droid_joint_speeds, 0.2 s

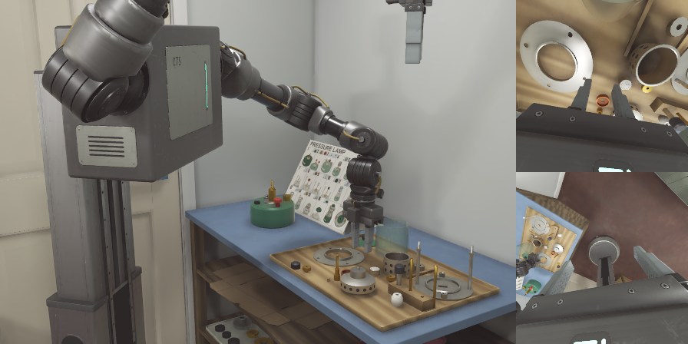R joints 141 -1 -131 70 -74 61 150, 555 -103 607, 0 0 -100, 0 -100 0, 110. L joints 43 59 -64 90 -73 -22 -16, 423 463 71, 0 -1 -100, 79 -62 0, 37. Torso joints 891. Base. Camera 580 -1041 639, -28 93 -23, 96 28 -2

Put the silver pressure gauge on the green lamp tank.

[0.00, -0.01, 0.00, 0.00, 0.00, 0.00, 0.00, 0.00, 0.40, -0.41, -0.41, -0.36, 0.02, -0.02, -0.04, 0.66, -0.001, 0.000, 0.000, 0.00]
